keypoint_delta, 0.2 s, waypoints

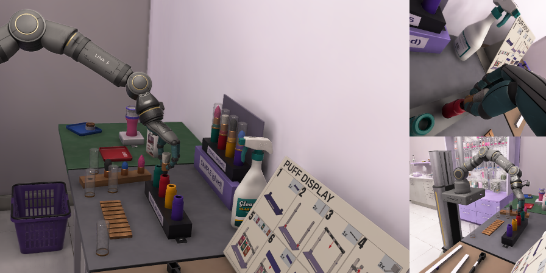R -58 492 1214, 0 100 -2, 78 -1 -63, 13, tips 13 26 105, 17 51 105, 3 53 105. Base. Camera 623, 3 32 95, 100 -9 0

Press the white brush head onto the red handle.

R500509500510500493490500509t501514496i499493498m501494498 B500500500
